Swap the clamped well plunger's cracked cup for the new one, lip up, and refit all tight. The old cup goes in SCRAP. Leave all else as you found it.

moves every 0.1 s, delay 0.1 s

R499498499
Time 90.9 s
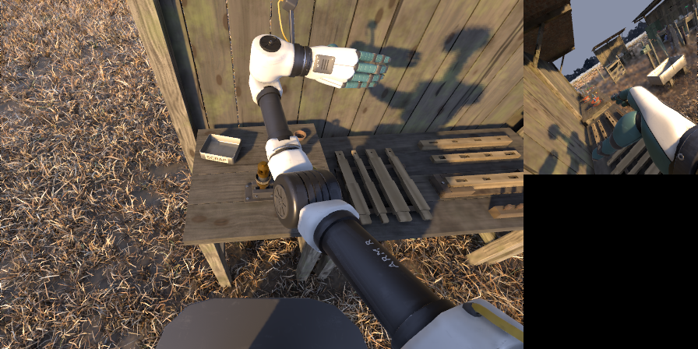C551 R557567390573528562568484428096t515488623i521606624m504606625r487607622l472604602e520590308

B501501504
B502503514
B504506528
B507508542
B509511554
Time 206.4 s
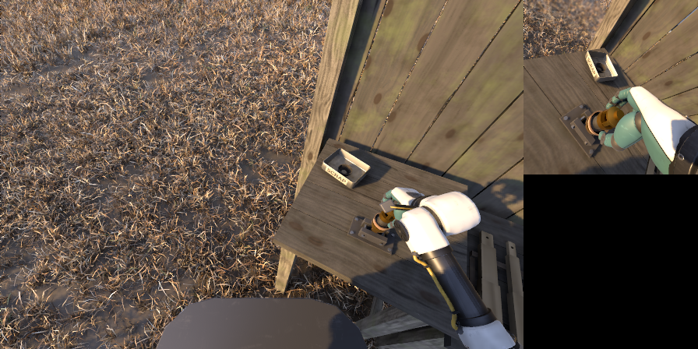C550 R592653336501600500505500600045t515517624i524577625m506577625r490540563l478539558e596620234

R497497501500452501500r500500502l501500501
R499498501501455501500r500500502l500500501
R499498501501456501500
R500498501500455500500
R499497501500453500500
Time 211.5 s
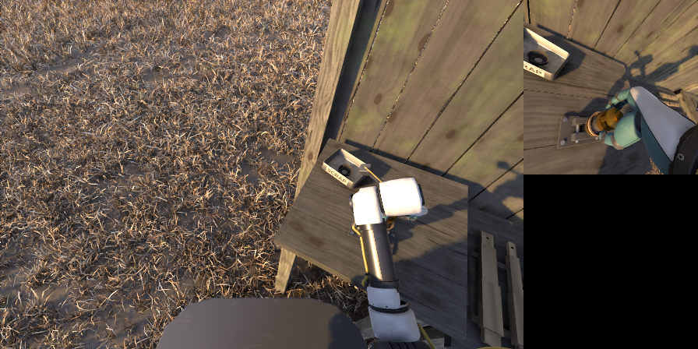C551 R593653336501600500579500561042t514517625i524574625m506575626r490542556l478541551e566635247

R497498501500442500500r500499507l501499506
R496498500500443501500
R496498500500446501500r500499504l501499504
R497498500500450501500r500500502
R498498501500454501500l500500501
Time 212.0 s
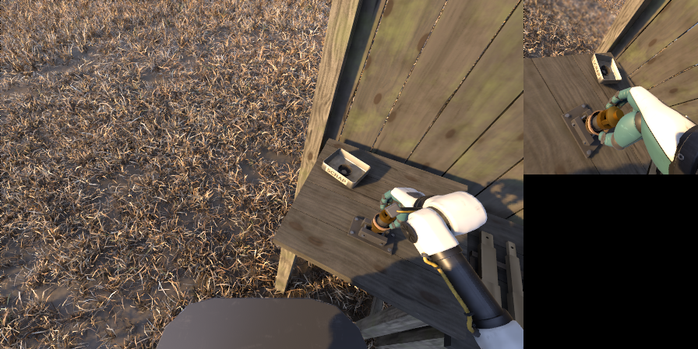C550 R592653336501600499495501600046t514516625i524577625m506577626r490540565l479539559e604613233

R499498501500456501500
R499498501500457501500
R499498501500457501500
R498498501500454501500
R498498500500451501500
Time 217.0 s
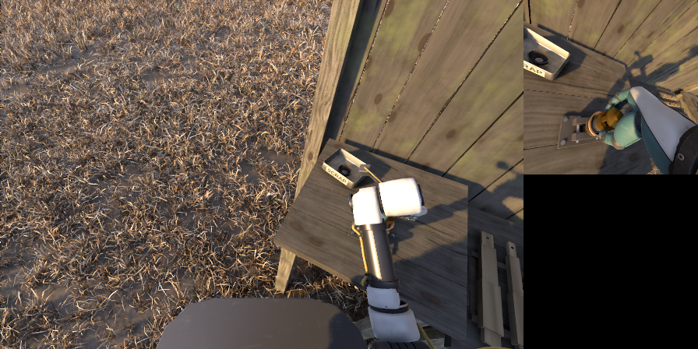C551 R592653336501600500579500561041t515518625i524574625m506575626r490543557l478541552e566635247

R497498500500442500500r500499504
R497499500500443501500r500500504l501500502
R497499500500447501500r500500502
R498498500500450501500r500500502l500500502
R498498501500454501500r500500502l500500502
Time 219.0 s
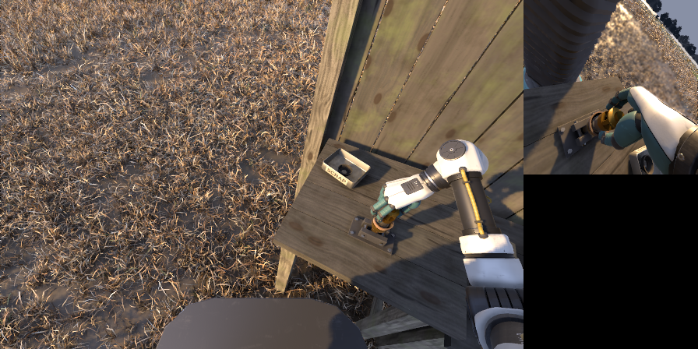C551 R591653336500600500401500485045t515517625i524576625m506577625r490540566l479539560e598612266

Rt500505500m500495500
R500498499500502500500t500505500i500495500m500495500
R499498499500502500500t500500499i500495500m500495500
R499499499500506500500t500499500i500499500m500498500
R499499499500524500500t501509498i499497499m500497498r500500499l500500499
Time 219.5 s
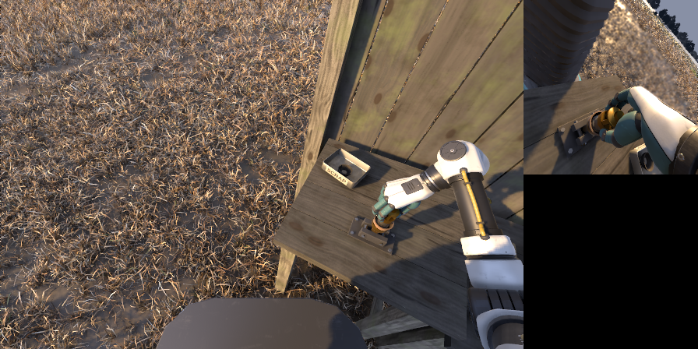C551 R591653336500600500401500488034t515521625i524571626m507571626r490540566l479539560e599612265

R500499499500543500500t501518496i499493498m499493497r500500497l500500498
R501499499501553500500t502523494i499490497m499490496l501500497
R500498499501553500500t502520495i499489498r500500497
R499498499501550500500m500489496r500500497l501500497
R499498500500547500500i498488497m500488496r500500497
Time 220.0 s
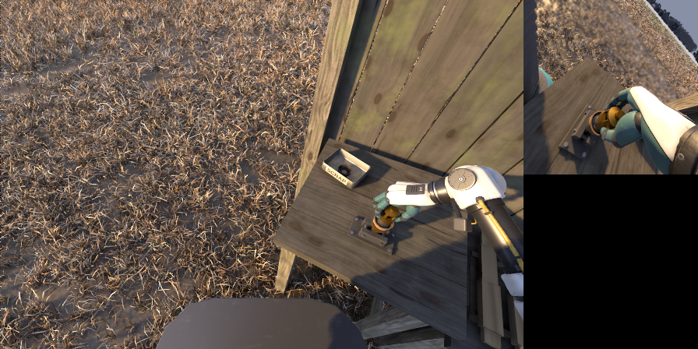C551 R592653336501600500414501551031t515525624i524571625m506571625r490540563l479539557e611605247

R499498500501545500500r500500497l500500498
R499498500501545500500r500500497l500500498
R499498500501545500500
R499498501501548500500r500501498l500501498
R499498501500551499500
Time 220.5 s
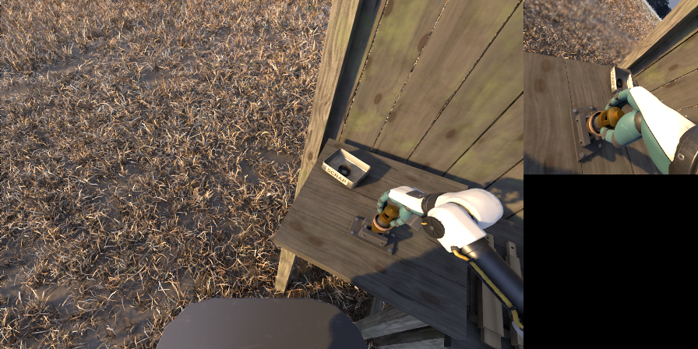C551 R591653336500600500475500597031t515525624i524570625m506570625r491540559l479539553e610606233

R500498501500554499500
R500498501500556499500t501519495m500489497r499501499l500501499
R500498500500558499500
R500498500500559499500
R500498500499560499500r500501499l500501499
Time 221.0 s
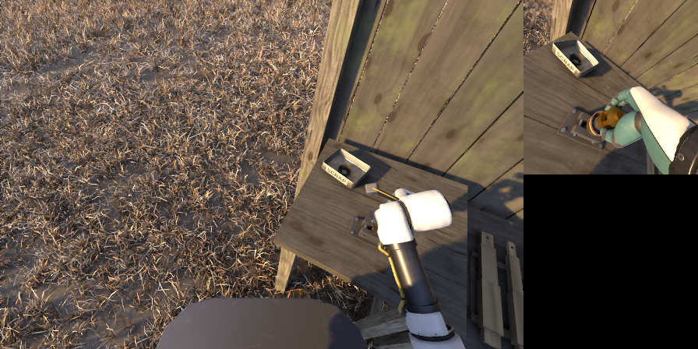C551 R592653336499600501562500578031t516524624i524570625m507570625r490541557l479541551e574633241

R500498500499561499500
R500498500499559499500
R500498500500542499500
R500497499500519499500
hold
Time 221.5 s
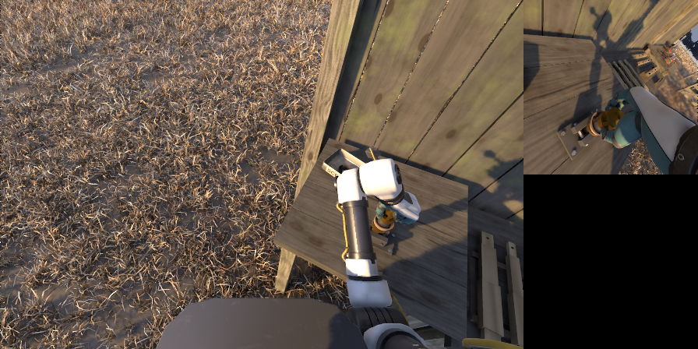C551 R592654336500600500600500494031t514524624i524569625m507570625r490542556l478542551e554633263

hold
R500498499500497500500t502518496i498492498m499491497r500501500
R500498499500491500500t500507499i499497500m500496499
R500498499500473500500t500499500i500501500m500501500r500499500
R500498499500456499500t499498500i501503500m501503500r500499500
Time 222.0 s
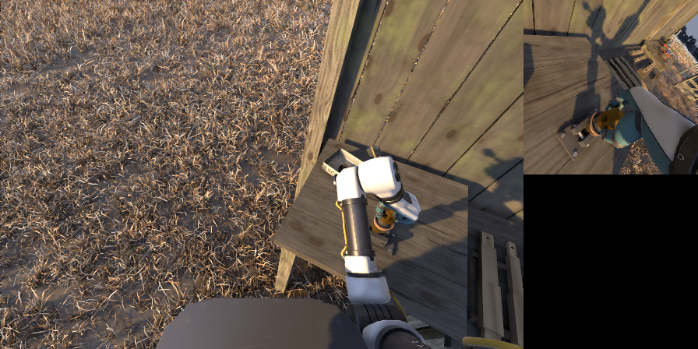C551 R592653336500600500600500495032t515523624i524570625m506569625r490543556l478542551e554633263

R500498499500446499500t499496500i501505500m500505500
R500498499500442499500t499495500i500505500m500506500r500500503l501498502
R499498499501442500500r500499503l501498505
R498499499501442500500t500498500i499502500r500499507l500499504
R498499500500443500500l500499503
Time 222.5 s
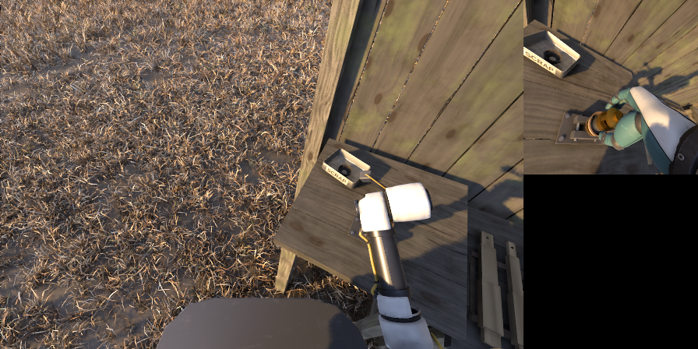C551 R592653336501600500569499572044t515517625i524575625m506576625r490541559l479540553e570634243

R498498500500444500500t500501500r500500504
R497498500500446501500r500500502l500500502
R497498500500448501500r500500502l500500502
R498499501500452501500
R499499501499455501500l500500502
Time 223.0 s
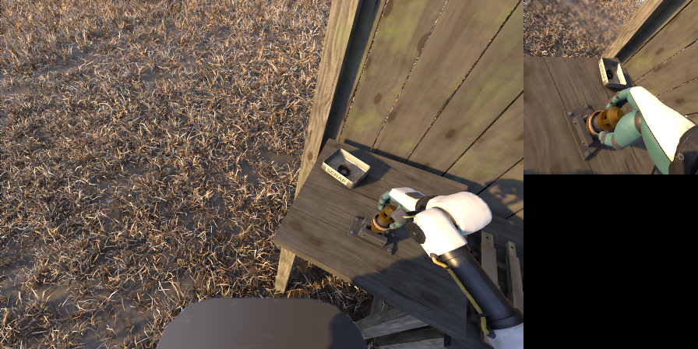C550 R591653336501600500483500599044t515517625i523576625m506577625r490540565l478539557e607610233

R499498501499457501500
R499498501500456501500
R499498501500455501500l501500501
R499498501500453501500
R499498500500448500500
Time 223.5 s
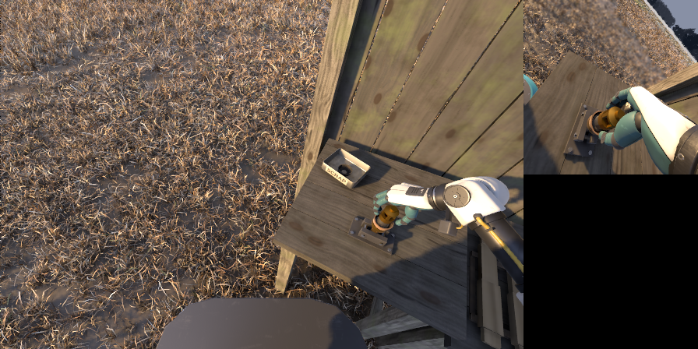C551 R592654336501600500420501560044t515517625i523576625m506577625r490540566l478539559e612603244

R498498500500454500500
R497498500500473500500
R498498500499490500500
hold
R500498499
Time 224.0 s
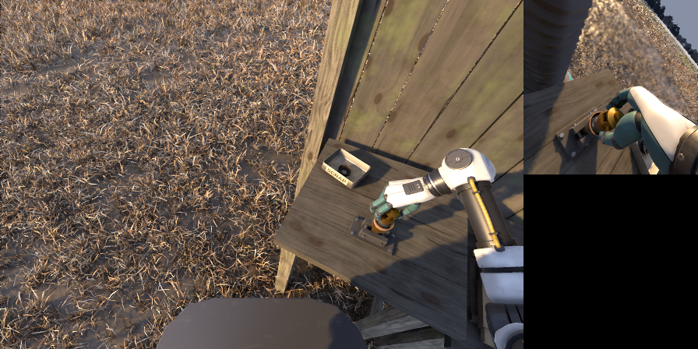C551 R591653336500600500400500505044t515517625i523576625m506577625r490540566l479539560e603611260

hold
hold
R499499499500501499500t500506500i500495500m500495500
R499499499500502499500
R499499499500502500500t500505500i500495500m500495500
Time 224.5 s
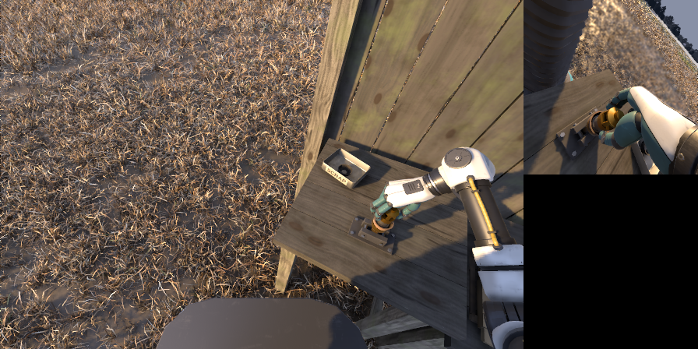C551 R591653336500600500400500505042t515518625i523575625m506576625r490540566l479539560e602611260

R500498499501502500500t500505500i500495500m500495500
R500498499501502500500t500500499i500501500m500495500
R500499499500502500500t501505499i500498500m500498499
R499499500500502500500t501513497i499493498m500494497r500500498l500500498
R499499500500506500500t502519495i499490497m499491496r500500497
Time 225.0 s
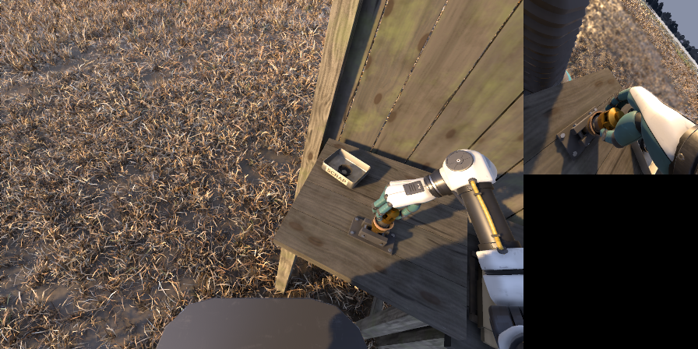C551 R592653336500600501400500509034t515523624i524572626m507571626r490540566l479539560e604610259

R500499500500524499500t501514496i499492498m499492497l501500497
R500499499500543499500t502516496i499492498m499491497r500500497
R500498499500550500500t501517496i499491498r500500497l501500497
R500498499501548500500t501518495i498490498m500489497
R500499500501545500500t501519495i498489498r499500497l500500498
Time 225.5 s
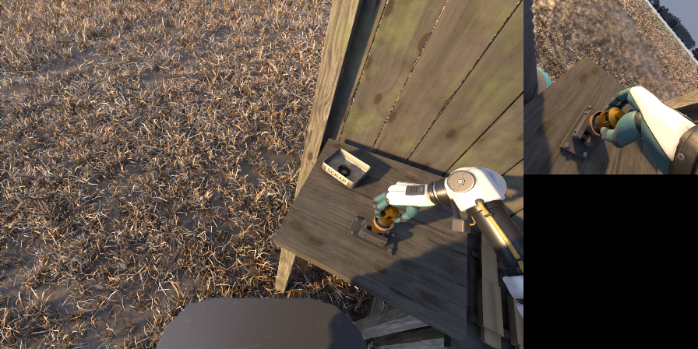C551 R592654336501600500415501553031t515525624i524571625m506572625r491540561l480539556e612604246

R499498500501544500500t501518495l500500498
R499498501501544500500m500488496r500501497
R499498501501545500500l500501498
R500498501500548500500
R500498500500551500500
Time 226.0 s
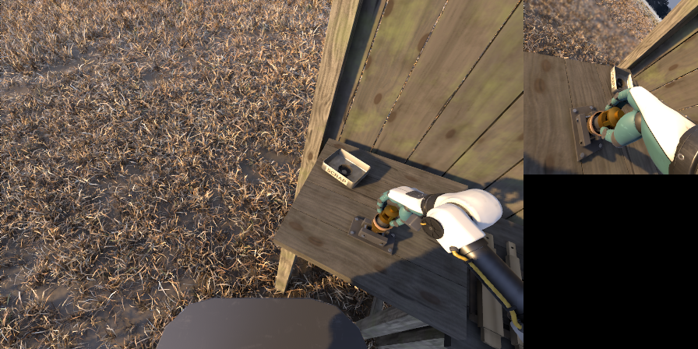C551 R591654336500600500475500597031t516525624i524571625m506571625r490541558l479540552e610606233

R500498501500554499500t500519495r499501499l500501499
R500498500500555499500
R501498500500557499500
R501499500499560499500t499519495r500502499l500501500
R501498500499561499500
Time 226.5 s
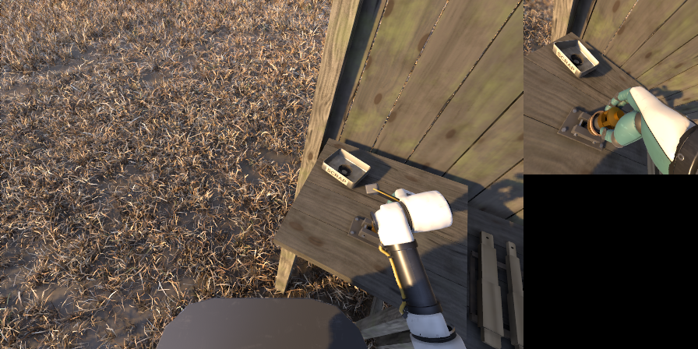C551 R592654336499600501562500579031t516525624i524570625m506571625r490542556l478541551e575632240

R501498499499559499500
R501498498500542498500
R500498498
R500498498500504499500
hold
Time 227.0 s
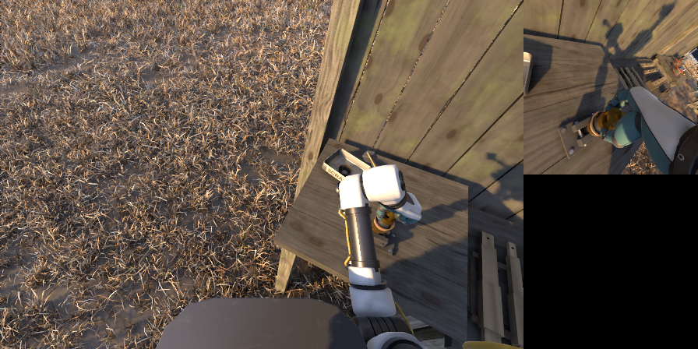C551 R592654335500600501599500511031t515524624i524570625m506570625r490543556l478542551e555635258

hold
R500498498499496500500t500513497i499495499m500494498
R500498498499490500500t500502500i500499500m500499500
R501498498500474499500t500498500i500502500m500502500
R501498498500458499500t499496500i500503500m500504500
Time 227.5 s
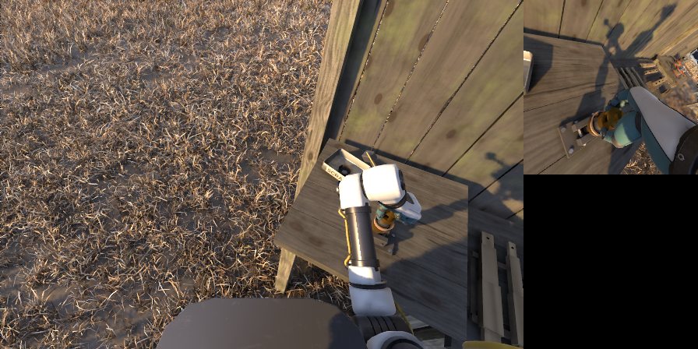C551 R592654336500600500599500515032t516523624i524570625m506571625r490543556l478542551e555635258

R500498498500448499500t498494500i500506500m500506500r500499501l500499501
R500498499501445500500m500504500r500499502l500500503
R499498500501445500500r500498506l500499504
R498498500500444500500r500499504l501497504
R497498500500445500500t501500500r500497504l501498504
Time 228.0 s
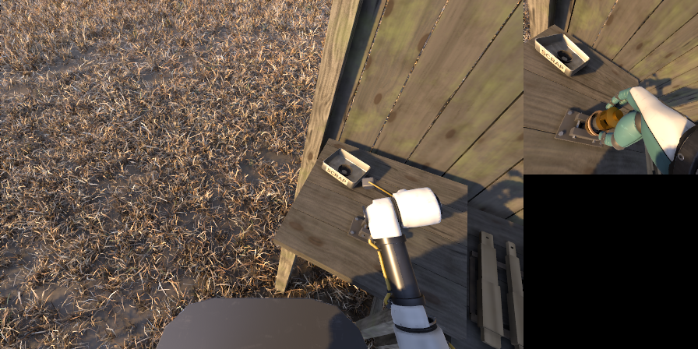C550 R593654336501600500558500581045t515517625i524576625m507576625r490542559l478541554e576632240

R496498500500445501500t500501500r500498504l501499504
R496497500500447501500
R497497500501450501500
R497497501501453501500r500501501l500500501
R497498501500455501500r500501501
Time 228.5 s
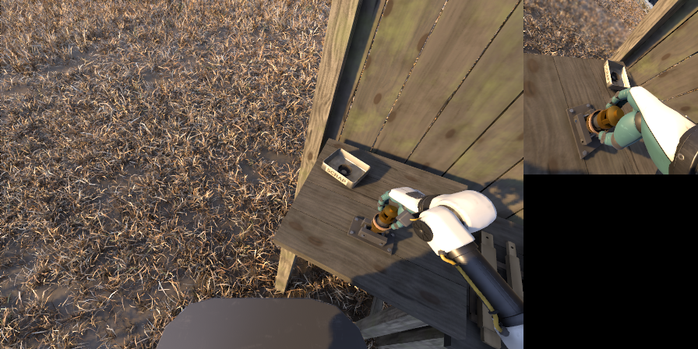C550 R592654336501600499474501596044t515517625i524577625m507576625r490539565l479539559e610607234

R497498501500456501500r500501501
R497498500500454501500
R498497500500451501500
R498497501500449501500
R498498501500451501500
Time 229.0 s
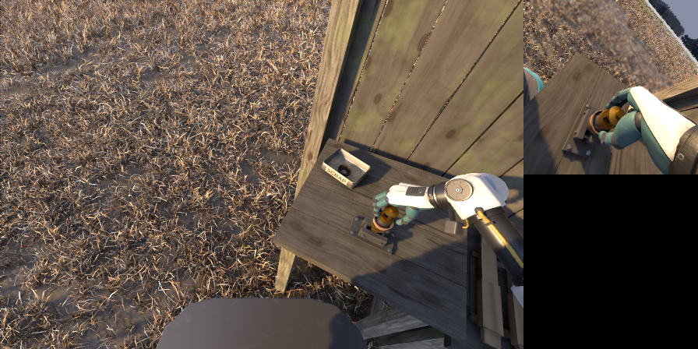C551 R592654336501600500413501550044t515517625i524577625m507576625r490540566l478539560e611605247

R497498500500466501500
hold
hold
hold
hold
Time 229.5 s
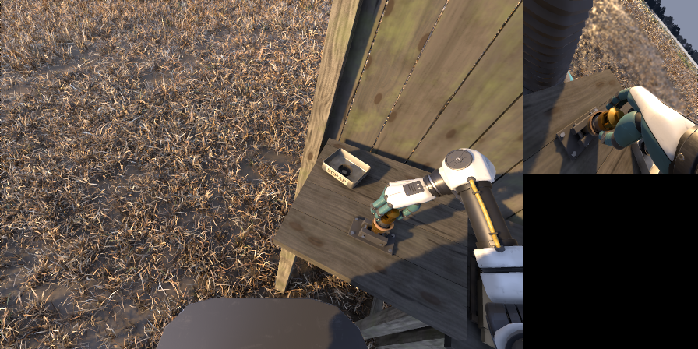C551 R591654335500600500400500505044t515517625i524577625m507576625r490540566l478539560e603611260

R499498500
Rt500506500i500495500m500495500
hold
R499499500500501499500t500505500i500495500m500495500
R499499500500502499500t500505500i500495500m500501500
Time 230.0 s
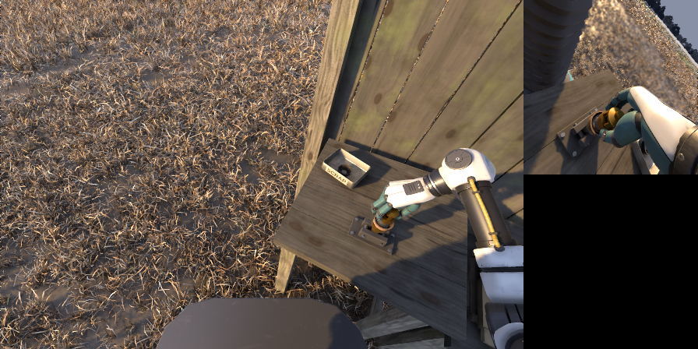C551 R591654336500600500400500506036t515522625i524572626m507573625r490540566l478539560e603611260

R499498500500503500500t500501500i500499500m500499500
Rt501508498i499496499m500495499r500500499l500500499
R499499499500502500500t501515496i499493498m499492498r500500497l501500497
Rt501513496m500494498
R499498499500506500500t502515496i499493498m500494498r500500497l501501497
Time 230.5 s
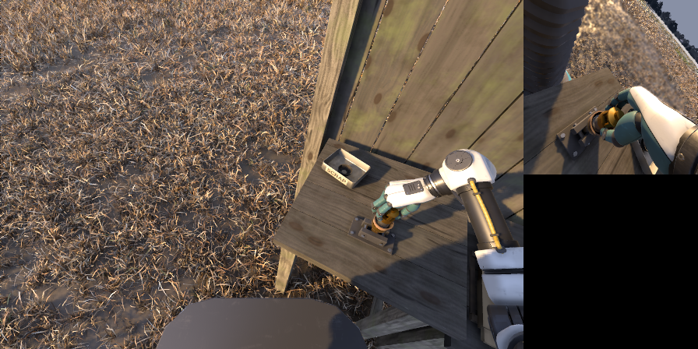C551 R591654336500600500400500509032t514524624i524571625m506571625r490540564l479539558e603611259

R499498500500524500500r500500497
R499498499500543499500m500494498r500500497l500500498
R499498499501550499500i499492498r500500497l500500498
R499498499501547500500t502516496i498491498m500493498l500500498
R499498500501545500500t503518496i498490498m500492498r500501497l500501498
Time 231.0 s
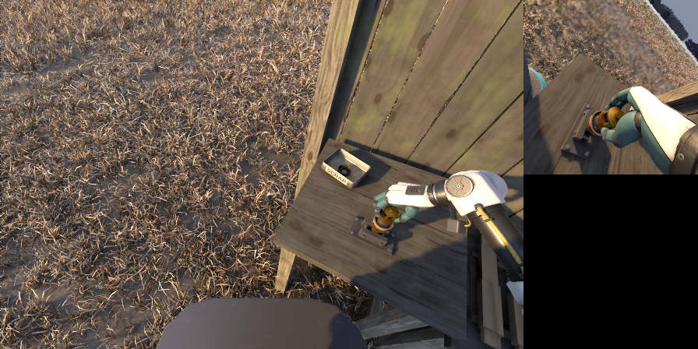C551 R591654336501600500420501560031t514525624i524571625m506571625r490540559l479540554e611605246

R498498500501544500500t503520495i498489498m500491497l500501498
R498498500501543500500l500501498
R498498501501544500500r499501499
R499498501500548500500l500501499
R499498501500552500500
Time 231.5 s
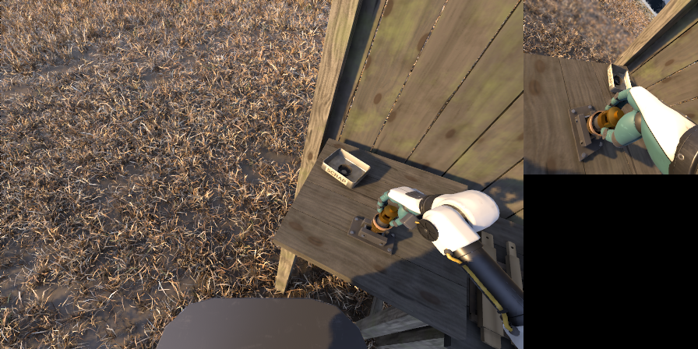C551 R591654336500600500482500598031t514525624i524571625m507571625r490541557l478541551e610607233

R499498501500555500500r500502499
R499498501500556500500
R500498501500557499500
R500499501499560499500
R500499501499561499500
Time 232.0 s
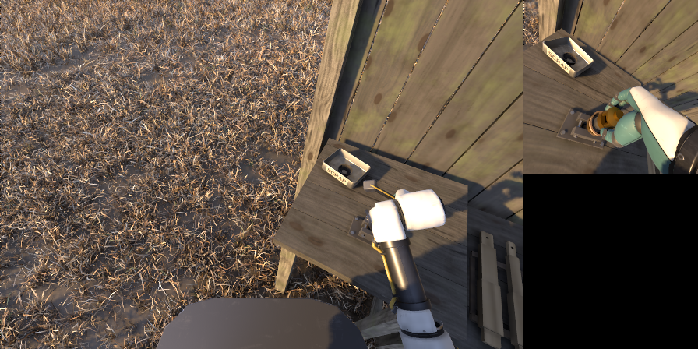C551 R592654336500600501569499572030t515525624i524570625m507570625r490543556l478542551e575632240

R499498501499560500500
R499498501499542499500
R500498501499520499500
R500498500
Rt505521494m499493498
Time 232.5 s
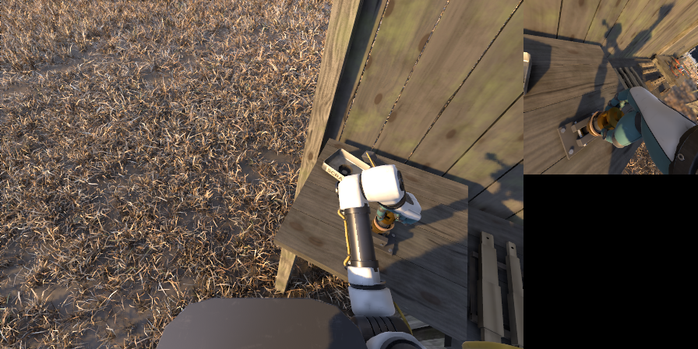C551 R592654336501600501599499511030t513524624i524569625m507570624r490543556l478542551e555635258

hold
R500498500499499500500t503513497i499494499m500496499
R500498500499496500500t500502500i500499500m501500500
R500498500500487500500t499498500i500502500m501502500
R500499500500469500500t499497500i500504500m500504500
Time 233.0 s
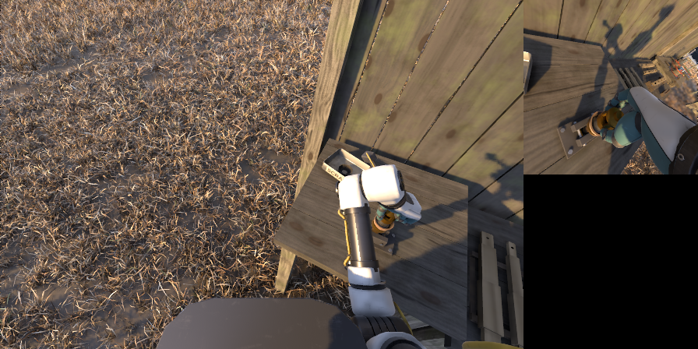C551 R592654336501600500599499514033t514522625i524570626m506570625r490543556l478542551e555635258

R500499500499455500500t499494500i500506500m500507500r500499501l500499501
R499499499499447500500t500495499r500499502
R499498499500447500500m500502501r500498506l501498505
R498499499500446500500t501499500r500499504l501499503
R498499500500446500500t501500500m500499500r500499506l501499505
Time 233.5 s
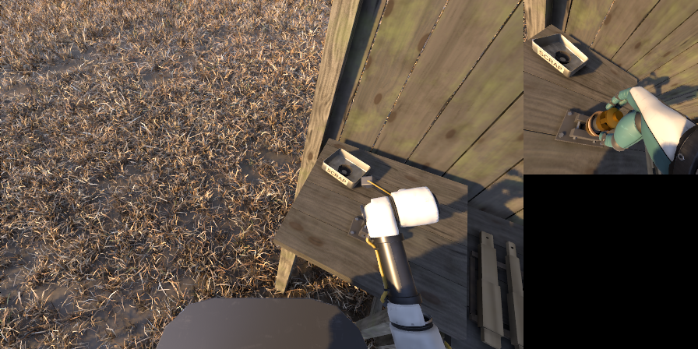C551 R592654336501600500561499579046t514516624i524577626m506577625r490541560l478540554e571634242

R498499500500446501500r500499505l500499504
R498499500499447501500t501501500r500499503l500499504
R498499500499450501500r500500502
R498499501500453501500
R499499501500455501500
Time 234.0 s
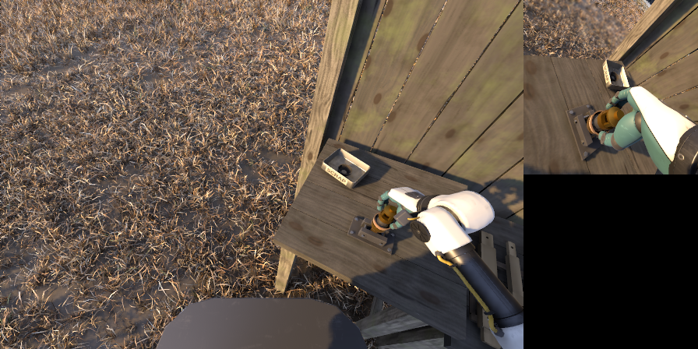C550 R591654336501600500476500597045t515517624i524577626m506576625r490540566l478539559e606610233

R500498501500457500500
R500498501500455500500
R499498501500454501500
R498498500500451501500
R498498500500449500500
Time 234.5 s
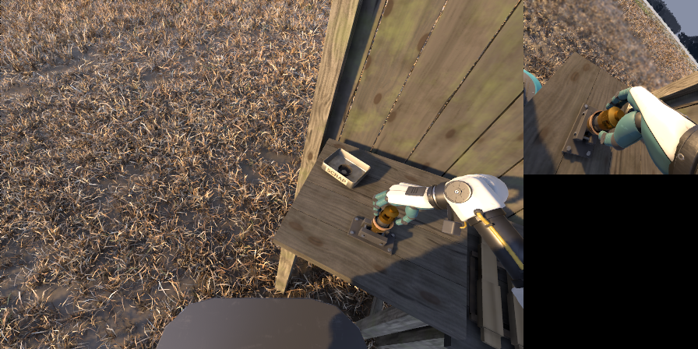C551 R591654336501600500415500553044t515517624i524577626m506576625r490540566l478539560e612603244

R498498500499454500500
R498498500499472500500
hold
hold
hold
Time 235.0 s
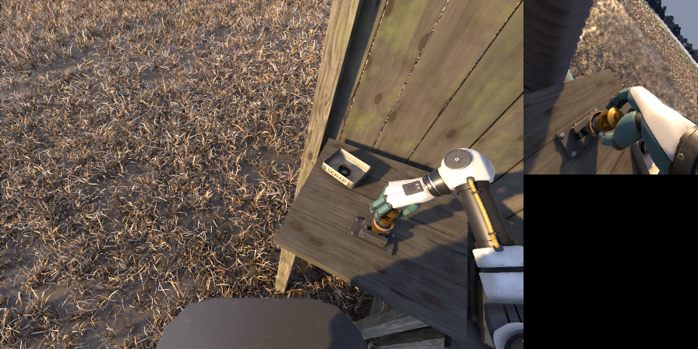C551 R591654335500600501400500505044t515517624i524577626m506576625r490540566l478539560e603611260

hold
hold
R499499501500501500500t500505500i500494500m500495500
hold
R499499500500502500500i500494500m500495500
R499498499500502500500t500504500i500494500m500495500
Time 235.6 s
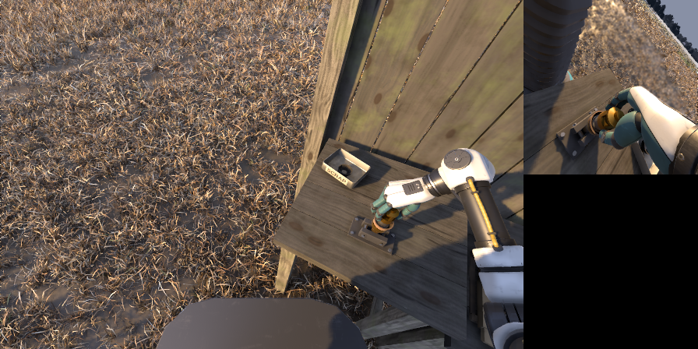C551 R591654336500600500400500506037t515520624i524572626m506572625r490540566l478539560e602611260

R499498499500502500500t500499500i500499500m500495500
R499498499500502500500t500502499i499497499m500499499
R499499499500502500500t501511498i499493498m500496498r500500498l501501498
R499499499500506500500t502520496i499490498m500492497r500500497
R500498499500524499500t502522495i499489497m499491497r500500497l501501497
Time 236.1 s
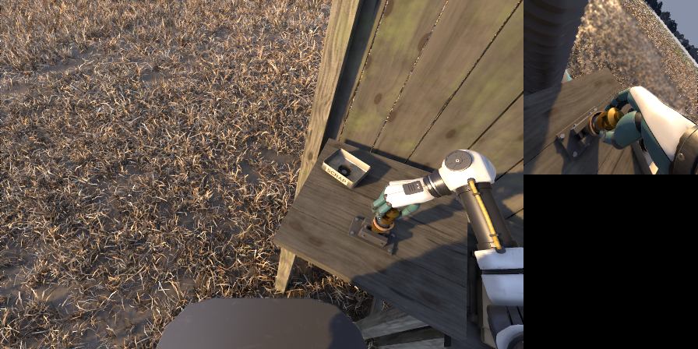C551 R591654336500600500400500510033t515521624i524569625m506570625r490540565l479539559e603611259

R500499499500543499500i498488497m499490497r500500497
R500499499501550500500r500500497l500500498
R499499499501547500500r500500497l500500498
R499499500501545500500m500489497r500500497l500500498
R499499500500543500500
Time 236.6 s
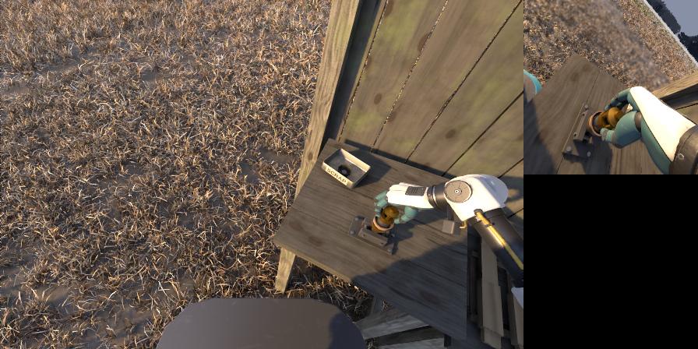C551 R591654336501600500425500566031t514523624i524569626m506570625r490540561l479540555e613603243

R499498500501543500500t504520495r500501497l500501498
R499499500501545500500
R499499500501549500500
R499499500500552500500r499501499l500501498
R499499501500554500500
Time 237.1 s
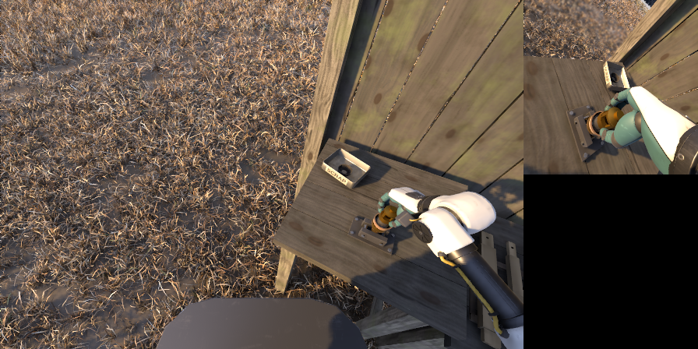C551 R591654336500600501491499600031t515523624i524569626m506569625r490541557l478541552e605612232

R499499501500555500500
R499499501499558500500t502521494r500501499
R499499500499560500500
R499499500499561499500
R499499500499560499500
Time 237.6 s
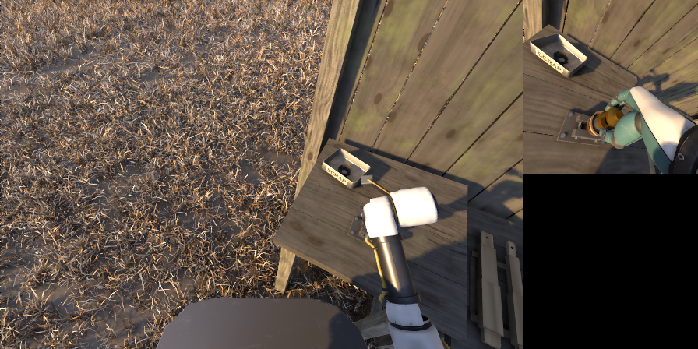C551 R592654336499600501577500564031t516522624i524569626m506568625r490543556l478542551e567635245

R499498501499543499500
R499498500499520500500
hold
R499498499500500500500
R499498500
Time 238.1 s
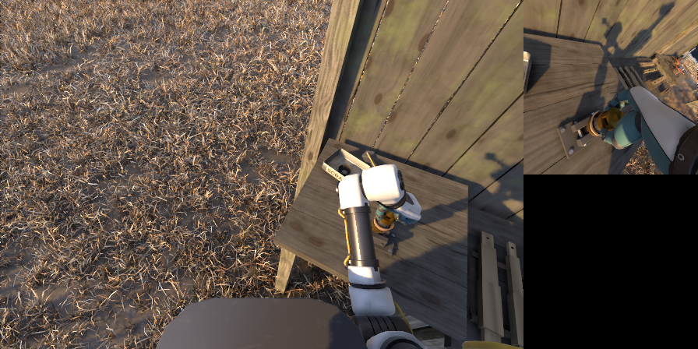C551 R592654336500600500599500511031t515522624i524568625m506568625r490543556l478542551e555635259

hold
R499498500500499500500t501513497i499493498m500494498
R499498500500497500500t500502500i500499500m500499500
R499498500500487500500t500498500i500502500m500502500
R499498500500468500500t500497500i500504500m500504500
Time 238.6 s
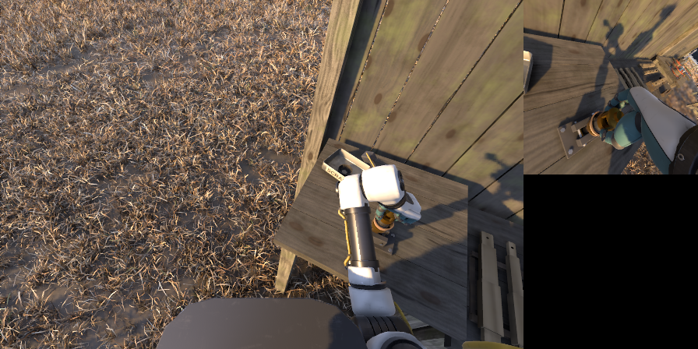C551 R592654336500600500599500514033t515521624i524569626m506569626r490543556l478542551e555635259

R499499499500452500500t500494500i500508500m500508500r500499501l500499501
R499499499500445500500i500506500r500497503
R500498499500444500500t500499500r500498506l500499504
R499498500500442500500m500501500
R498499500500443500500m500499500r500500503l501499506
